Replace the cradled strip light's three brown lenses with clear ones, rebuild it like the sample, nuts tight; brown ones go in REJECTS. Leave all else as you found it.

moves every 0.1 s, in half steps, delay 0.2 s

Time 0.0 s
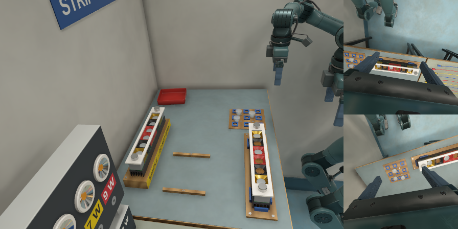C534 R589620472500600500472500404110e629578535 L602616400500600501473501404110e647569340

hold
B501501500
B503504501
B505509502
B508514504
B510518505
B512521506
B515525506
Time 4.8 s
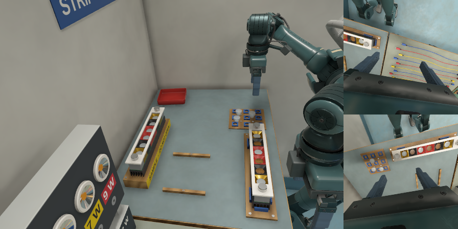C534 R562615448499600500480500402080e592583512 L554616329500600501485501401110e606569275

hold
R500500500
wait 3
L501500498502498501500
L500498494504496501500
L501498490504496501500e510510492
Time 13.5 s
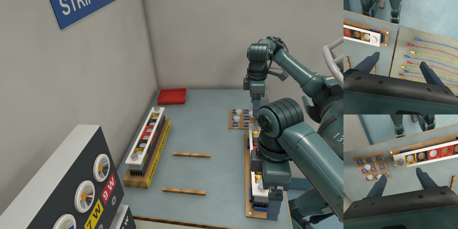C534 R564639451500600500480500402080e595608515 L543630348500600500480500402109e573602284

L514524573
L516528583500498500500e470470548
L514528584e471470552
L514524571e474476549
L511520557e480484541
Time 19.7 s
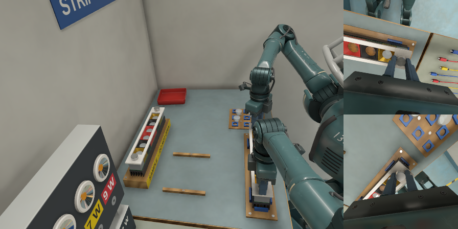C534 R566660450499600501565500576025e604597513 L550662376500600500487500401024e557601301

R499500498499390498500 L501498504502390499500
R499500498500390500500 L501498504502390499500e517470507
R499500498500390500500 L499498504502390499500
R499500496499388498500e491516503 L499498504502390499500e520470510
R499500496499388498500 L499498504502390499500
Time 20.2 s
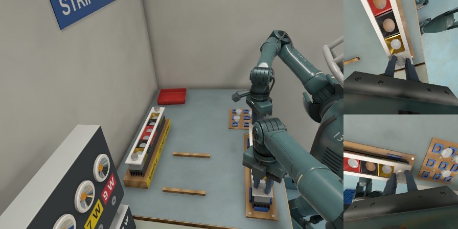C534 R566660450500600500469499595025e602603516 L551662376500600499578500438024e561594302

R499500496497390499500 L500498506502388499500
R499500496497390499500e493516504 L500498506502388499500e524466515
R499500496497390499500 L498498507502390499500
R501500496497390499500 L498498507503390501500e513482508
R501500496499388498500 L498498505503390501500e504496501
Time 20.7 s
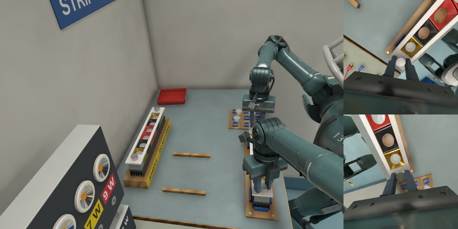C534 R566660450500600500401500512025e599609517 L551662376500600499589500545024e568584306

R501500496499388498500 L498498505503390501500e502498499
R501500496499390498500 L498498505502390499500e500500500
R501500496499390498500 L498498505502390499500e497504497
R499500498499390498500 L498498505503388501500e500500500
R499500498499388498500 L497498503503388501500e502496499
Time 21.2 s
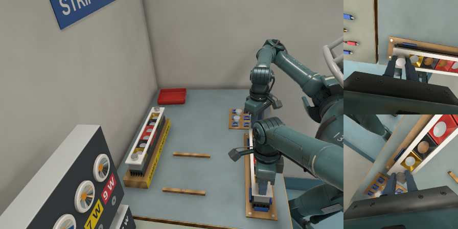C534 R566660450499600500430500428025e597613518 L551662376500600499519501598024e569583306

R499500498499388498500 L497498503503390501500e499502498
R499500498501390497500 L497498503503390501500e502500499
R499500498502390499500 L497498503503390501500e504498499
R499498498500396500500 L497498503502398499500
R499498498500434500500 L497496503502436499500
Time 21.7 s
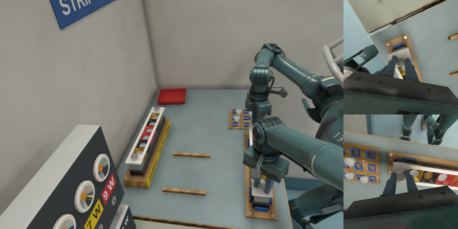C534 R566660450500600500535500406025e594618518 L551662376500600499419501558024e569583307

L499498503503476501500
hold
R499500498500500500500
hold
R499500498500502500510 L497498503503500501510
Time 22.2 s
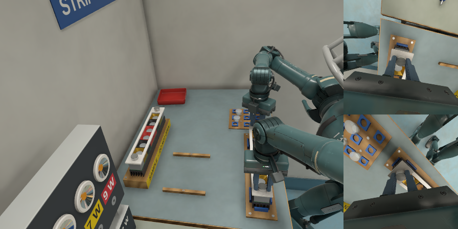C534 R566660450500600500569500428025e594619518 L550662376500600499403500523024e571581308

R499500498500502500508 L497498503503500501508
L498498501
L500498500500502500500
R500498500500508500500 L500500500500510500500
R500500500500546500500 L500500500500548500500
R500500500500588500500e509484501 L502500499498588501500
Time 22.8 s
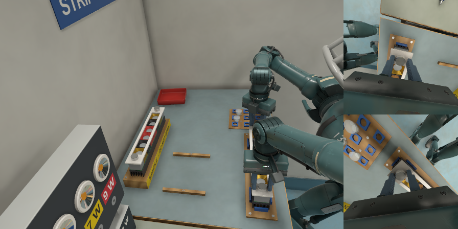C534 R566660449500600500568500427033e593619518 L550662376500600500403500523032e571581307

R500500500500608500500 L500500500499606503500
R500500500500610500500 L500500500501610502500
R500500500500612500500e510480499 L499502498500612500500
R500498500500612500500 L499502498498612501500
R500500500500612500500 L500500500498612501500e481526494
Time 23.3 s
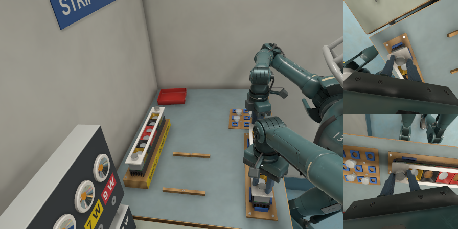C534 R566660449500600500501500400033e595616518 L550661377499600500444499583032e565588304

R500500500500612500500 L500500500500612500500
R500500500501612502500e510482499 L500500500500612500500
R500500500501612502500 L502500499500610500500
R500500500500612500500 L500500500500610500500e488520496
R500500500500610500500 L500502500500612500500
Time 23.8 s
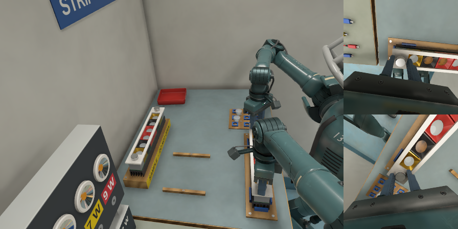C534 R566660449500600500409500458033e598610517 L550662377500600500553500585032e559598301

R500500500500610500500e509480495 L500500500501612502500
R500500500501612502500 L500500500500612500500
R500498500501612502500 L501500497500612500500
R500500500500612500500e511480496 L500502500500612500500e489522498
R500500500500612500500 L500502500500612500500
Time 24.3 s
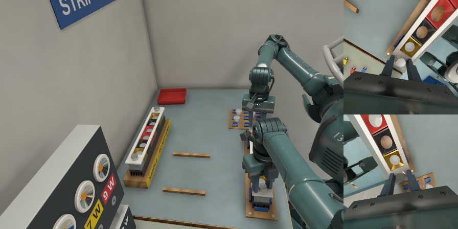C534 R566660449500600500418500557033e600606516 L550662377500600500600500498032e555605300

R500500500501612502500 L500500500500612500500
R500500500501612502500e511478494 L500500500500610500500e490520501
R500500500500612500500 L500500500500610500500
R500500500500610500500e512476492 L502500499500612500500
R500500500500610500500 L500500500500612500500e492518501
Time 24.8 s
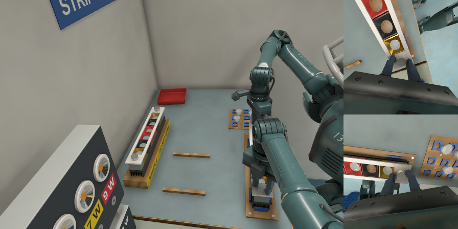C534 R566660449500600500508500600033e603600515 L550662377500600500549500413032e552611301

R500500500501612502500 L500500500500612500500
R500500500500604500500 L500500500498604501500
R500500500500566500500 L500502500500566500500
L500500500500524500500
R502500499500504500500
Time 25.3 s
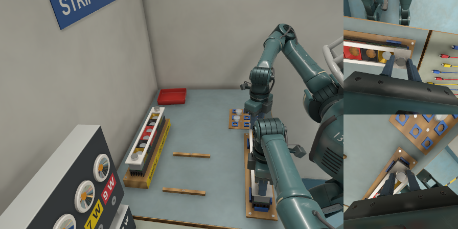C534 R566660449500600500587500550033e605595512 L551662377500600500455500411032e550616301

R500500500500500500481 L500500500500500500481
hold
hold
hold
R500500500500492500500 L500500500500492500500
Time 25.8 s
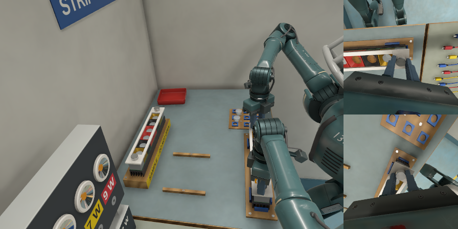C534 R566660449500600500589500546026e605595512 L551662377500600500451500413025e550616301

R500500500500454500500e499506503 L500500500500454500500e506484498
R500500500500412500500 L500500500500412500500
R500500500500392500500 L500500500500392500500
R498500501499388498500e491522510 L500500500500388500500e510478499
R498500501499388498500 L500500500500388500500
